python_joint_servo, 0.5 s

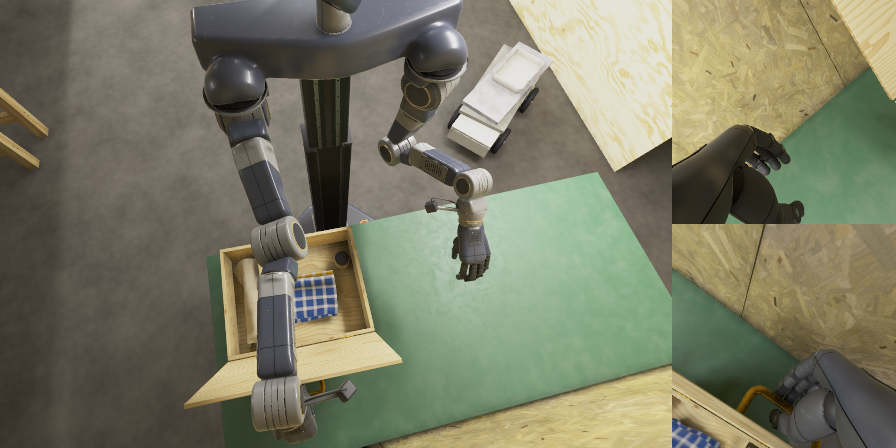R joints -5 82 19 26 -19 -97 -4, 663 -191 1243, -46 -1 -89, 89 1 -46, 9, tips 15 35 124, 21 59 126, 4 58 126, -12 61 121, -28 60 110. L joints 40 -4 -19 121 19 -75 -25, 434 260 1111, 18 -2 -98, -98 8 -18, 45, tips 14 -17 125, 21 -77 126, 4 -78 125, -13 -78 122, -28 -80 109. Torso joints 816. Base. Camera 641 -115 2060, -38 7 -92, 20 98 0
right.servo_j([-0.081, 1.436, 0.339, 0.447, -0.338, -1.690, -0.078])
right.gripper.move(0.009)
right.move_thumb(0.015, 0.035, 0.124)
right.move_index(0.021, 0.059, 0.126)
right.move_middle(0.004, 0.058, 0.126)
right.move_ring(-0.012, 0.061, 0.121)
right.move_little(-0.028, 0.060, 0.110)
left.servo_j([0.706, -0.063, -0.326, 2.114, 0.338, -1.302, -0.433])
left.gripper.move(0.045)
left.move_thumb(0.014, -0.017, 0.125)
left.move_index(0.021, -0.077, 0.126)
left.move_middle(0.004, -0.078, 0.125)
left.move_ring(-0.013, -0.078, 0.122)
left.move_little(-0.028, -0.080, 0.109)
torso.move(0.816)
base.move(0.000, 0.000, 0.000)

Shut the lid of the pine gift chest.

right.servo_j([-0.081, 1.438, 0.339, 0.443, -0.338, -1.688, -0.077])
right.gripper.move(0.000)
right.move_thumb(0.016, 0.048, 0.121)
right.move_index(0.020, 0.049, 0.123)
right.move_middle(0.004, 0.051, 0.124)
right.move_ring(-0.012, 0.049, 0.121)
right.move_little(-0.028, 0.052, 0.110)
left.servo_j([0.706, -0.062, -0.327, 2.113, 0.337, -1.302, -0.432])
left.gripper.move(0.046)
left.move_thumb(0.015, -0.017, 0.125)
